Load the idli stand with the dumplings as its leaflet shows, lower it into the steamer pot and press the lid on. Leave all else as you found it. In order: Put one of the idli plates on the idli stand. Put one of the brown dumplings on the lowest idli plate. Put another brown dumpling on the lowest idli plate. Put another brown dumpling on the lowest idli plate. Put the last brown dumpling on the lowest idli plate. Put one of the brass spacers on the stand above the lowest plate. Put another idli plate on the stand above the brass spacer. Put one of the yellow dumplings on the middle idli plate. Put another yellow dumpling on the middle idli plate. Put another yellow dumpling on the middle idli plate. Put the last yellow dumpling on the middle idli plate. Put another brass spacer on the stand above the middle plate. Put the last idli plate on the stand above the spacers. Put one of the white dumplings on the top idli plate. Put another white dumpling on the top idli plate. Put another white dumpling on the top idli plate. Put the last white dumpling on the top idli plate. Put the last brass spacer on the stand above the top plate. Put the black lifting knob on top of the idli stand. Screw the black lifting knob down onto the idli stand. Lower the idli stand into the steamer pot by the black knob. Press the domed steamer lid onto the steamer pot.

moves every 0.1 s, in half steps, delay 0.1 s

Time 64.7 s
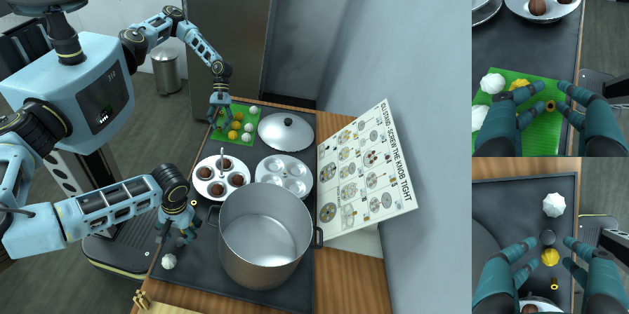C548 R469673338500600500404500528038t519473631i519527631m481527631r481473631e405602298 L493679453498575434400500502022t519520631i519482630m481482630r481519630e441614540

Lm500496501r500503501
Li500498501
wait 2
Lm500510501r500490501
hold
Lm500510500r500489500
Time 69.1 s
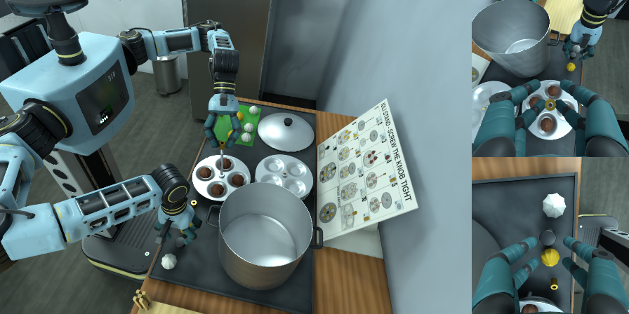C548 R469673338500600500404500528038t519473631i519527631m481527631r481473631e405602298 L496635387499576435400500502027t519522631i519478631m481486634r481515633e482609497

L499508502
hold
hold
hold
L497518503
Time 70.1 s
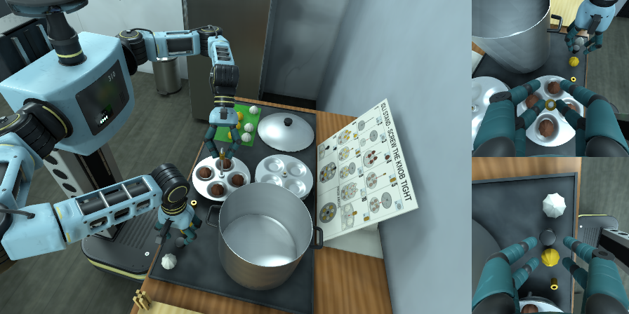C548 R469673338500600500404500528038t519473631i519527631m481527631r481473631e405602298 L497650387498576435400500502027t519522631i519478631m481486634r481515633e482614498

L496586502
L497574503
L499554502
L497538503
hold
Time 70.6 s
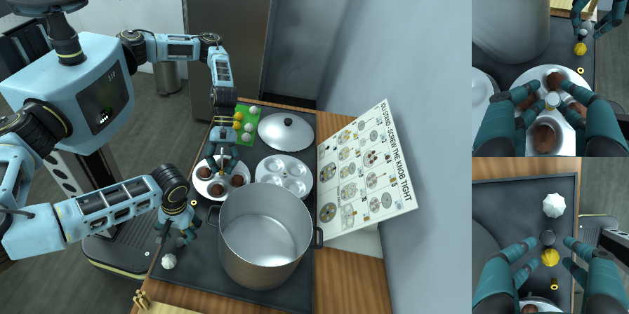C548 R469673338500600500404500528038t519473631i519527631m481527631r481473631e405602298 L496665387498575434400500502027t519522631i519478631m481486634r481515633e481620498

L499508502
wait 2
L499500502m500509497r500491497
L499498502m500503499r500497499
L499494502t500501500i500499500m500499500r500501500
L499488504t500504500i500496500m500497500r500503500
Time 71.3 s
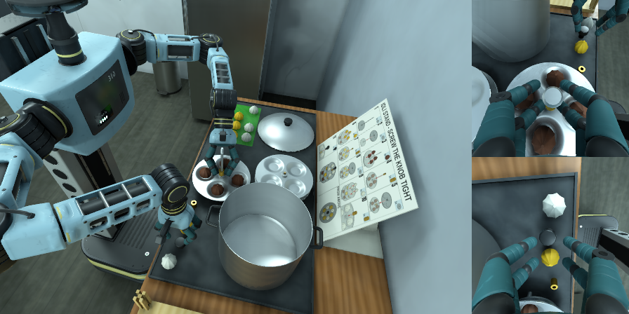C548 R469673338500600500404500528038t519473631i519527631m481527631r481473631e405602298 L496665387499576435400500502027t519522631i519478631m481486634r481516633e481621498

L499474526t500506500i500494500m500495500r500505500
L502460552t500506500i500494500m500484497r500515498
L517454584496496499500t500501500i500499500m500488498r500510498
L539460598492494501500m500493498r500506498
L582474564483488501500r500500499
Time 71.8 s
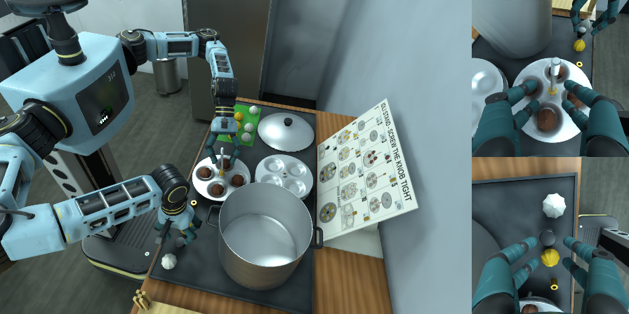C548 R469673338500600500404500528038t519473631i519527631m481527631r481473631e405602298 L499658399500574433400501500037t519527631i519473631m481473632r481527632e477619509

L620488515476484500500m500501499e498516499
L646496473470480498500e517522462
L656500455469476496500
L658500452467474495500
L651502454468474494500
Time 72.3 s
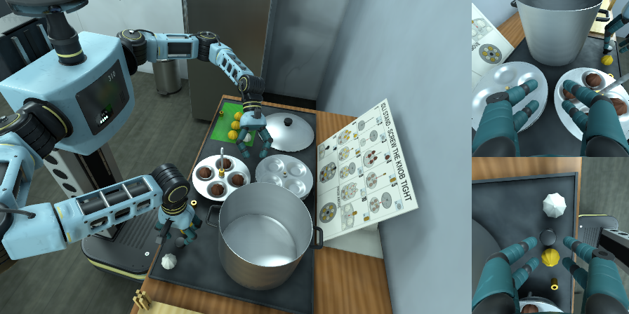C548 R469673338500600500404500528038t519473631i519527631m481527631r481473631e405602298 L526657397509561421401499489036t519526631i519474631m481474631r481527632e478622506

L625514463473478492500
L592526474480482493500
L553524485
L524514494494494498500
hold
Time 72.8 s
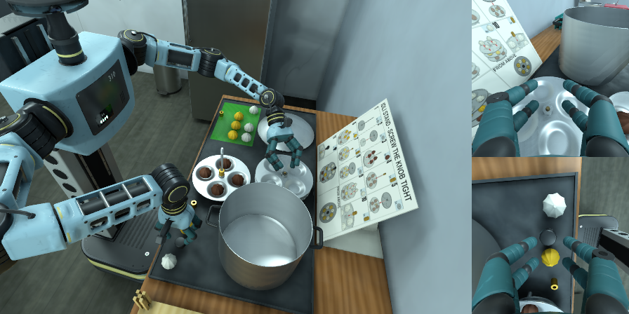C548 R469673338500600500404500528038t519473631i519527631m481527631r481473631e405602298 L548660390520548415403500477036t519526631i519474631m481474631r481527632e481630491

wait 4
L497498500
hold
L497496500
hold
L497498500
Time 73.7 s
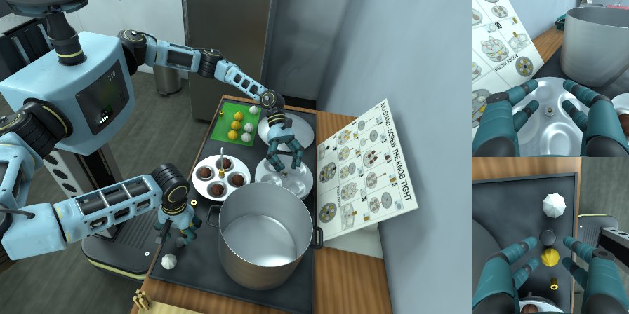C548 R469673338500600500404500528038t519473631i519527631m481527631r481473631e405602298 L548660390521547414403500476036t519526631i519474631m481474631r481527632e481631490

hold
hold
L499512502t500496499i500505499m500505499r500494499
L500526500t500486496i500520494m500520494r500479493
L500534500t500495499i500508498m500507499r500492498
L498532499t500486496i500522492m500521493r500479492
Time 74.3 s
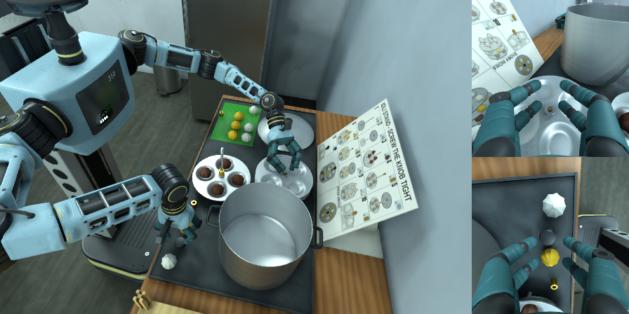C548 R469673338500600500404500528038t519473631i519527631m481527631r481473631e405602298 L549663390521547414403500476019t519518629i519483629m481483629r481516629e481632489

L497524500t500505502i500493503m500493503r500508503
L497514503r500509503
L497510503m500487504r500514504
Lm500490503r500510503
Lm500497501r500503501
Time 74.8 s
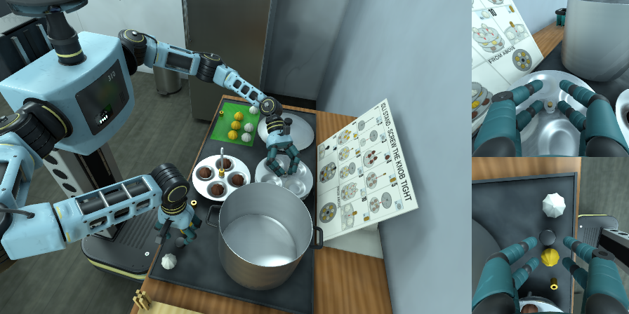C548 R469673338500600500404500528038t519473631i519527631m481527631r481473631e405602298 L549667390521547414403500476025t519521631i519480631m481479631r481521631e480634488

L497498500
Lm500502499r500498500
hold
Lm500512500r500489500
Lm500513498r500486498
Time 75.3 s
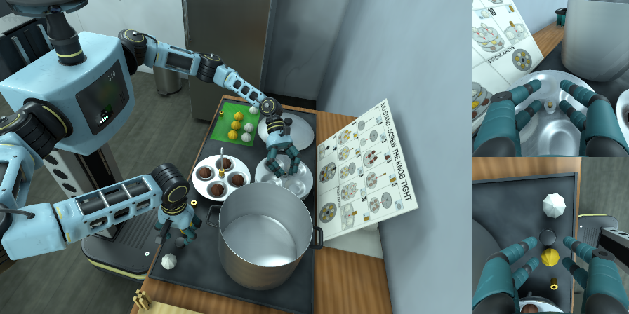C548 R469673338500600500404500528038t519473631i519527631m481527631r481473631e405602298 L549667389521547414403500476026t519522631i519479631m481478631r481522631e480635488

Lm500514498r500486497
Lm500516495r500485495
Lm500516494r500483494
hold
hold
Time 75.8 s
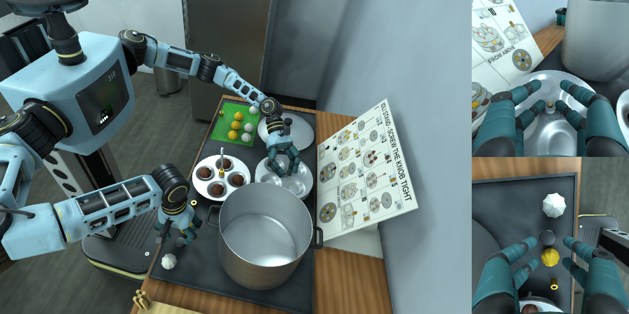C548 R469673338500600500404500528038t519473631i519527631m481527631r481473631e405602298 L549667389521547414403500476026t519522631i519479631m481485632r481515632e480635488

hold
Lm500516494
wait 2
L499476502
L496448502
L483410501
L465382501
L438370501
L416372501e497428556
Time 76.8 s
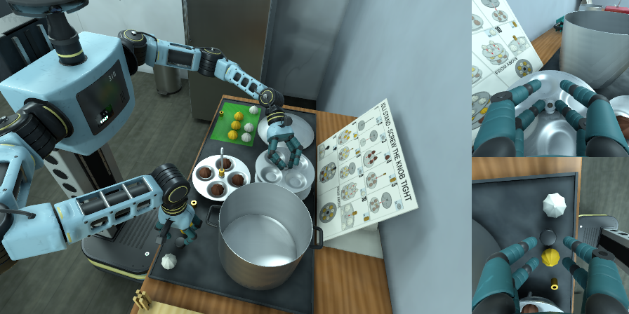C548 R469673338500600500404500528038t519473631i519527631m481527631r481473631e405602298 L545652389521547414403500476027t519522631i519479631m481485632r481515632e481626494

L398384501500500500500
L384396499
L371414499499500502500
L361436498
L355464498500500500500
